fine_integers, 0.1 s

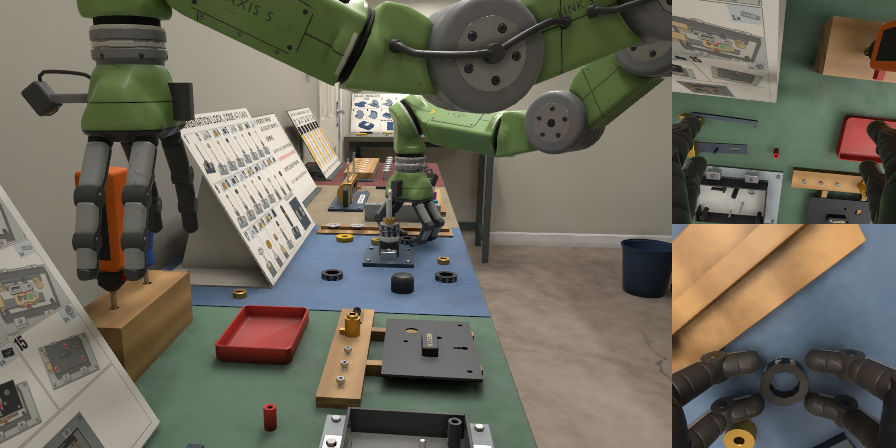R 457 -271 -2, 0 0 -100, -99 12 0, 30, tips 19 -23 130, 18 23 131, -18 23 131, -18 -23 131. L 344 435 178, 0 0 -100, 54 -84 0, 126, tips 18 74 147, 18 -74 147, -18 -74 147, -18 74 147. Base. Camera -80 744 306, 56 -80 -23, -82 -58 -1
45698,-27084,-182,-20841,23493,-11,2987,1868,-2310,13029,1842,2277,13061,-1842,2276,13076,-1842,-2310,13070,34436,43521,17783,-30127,-8902,23,12610,1843,7400,14657,1842,-7408,14653,-1842,-7408,14653,-1842,7408,14654,0,0,0

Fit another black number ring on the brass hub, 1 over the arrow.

45690,-27074,-183,-20840,23490,-15,2013,1868,-1710,13029,1842,1777,13061,-1842,1776,13076,-1842,-1810,13070,34435,43523,17781,-30131,-8903,25,12610,1842,7401,14657,1842,-7409,14653,-1842,-7409,14653,-1842,7409,14653,-6,-14,-1
